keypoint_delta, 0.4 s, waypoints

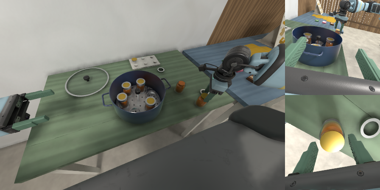R 332 410 326, 0 100 1, 41 0 91, 59. L -309 274 179, 94 0 35, 35 1 -94, 95. Base. Camera 498, 0 78 62, 100 0 0

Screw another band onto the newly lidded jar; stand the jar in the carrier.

R500484501501500488500500513 L500500500500500500500500500 B500500500
